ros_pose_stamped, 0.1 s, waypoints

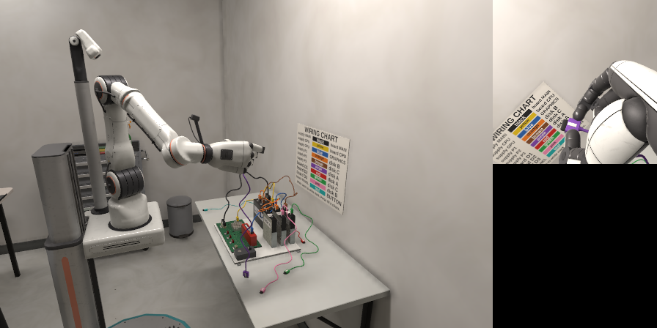R 510 -219 538, 67 71 -22, 73 -69 0, 7, tips 24 46 154, 25 85 156, 9 64 89, -14 61 79, -31 60 72. Base. Camera 121 -1241 814, 33 90 -29, 94 -35 -1
pose: {position: {x: 0.5104, y: -0.2189, z: 0.5380}, orientation: {x: -0.719, y: -0.309, z: -0.571, w: 0.248}}
gripper: {position: 0.0069}
thumb: {thumb_x: 0.0245, thumb_y: 0.0463, thumb_z: 0.1541}
index: {index_x: 0.0253, index_y: 0.0847, index_z: 0.1561}
middle: {middle_x: 0.0092, middle_y: 0.0641, middle_z: 0.0889}
ring: {ring_x: -0.0141, ring_y: 0.0608, ring_z: 0.0793}
little: {little_x: -0.0311, little_y: 0.0595, little_z: 0.0722}
base: {forward: 0.0000, left: 0.0000, turn_left: 0.000}

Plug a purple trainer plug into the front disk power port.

pose: {position: {x: 0.5113, y: -0.2170, z: 0.5356}, orientation: {x: -0.719, y: -0.309, z: -0.571, w: 0.248}}
gripper: {position: 0.0000}
thumb: {thumb_x: 0.0266, thumb_y: 0.0630, thumb_z: 0.1466}
index: {index_x: 0.0285, index_y: 0.0688, index_z: 0.1477}
middle: {middle_x: 0.0092, middle_y: 0.0642, middle_z: 0.0889}
ring: {ring_x: -0.0146, ring_y: 0.0605, ring_z: 0.0793}
little: {little_x: -0.0302, little_y: 0.0586, little_z: 0.0728}
base: {forward: -0.0001, left: 0.0004, turn_left: 0.000}
